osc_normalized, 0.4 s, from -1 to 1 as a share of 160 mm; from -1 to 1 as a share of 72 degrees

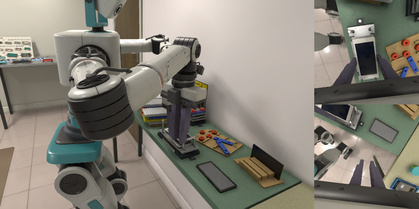R 299 -336 175, 0 0 -100, 50 -87 0, 20. L 376 -111 63, 6 -4 -100, 97 25 5, 64. Base. Camera 110 -856 500, 21 91 -37, 98 -21 2

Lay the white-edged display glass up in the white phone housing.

[0.000, 0.000, 0.000, 0.000, 0.000, 0.000, 0.69, -0.001, 0.003, -0.055, -0.015, 0.001, 0.001, 0.04, 0.000, 0.000, 0.000]
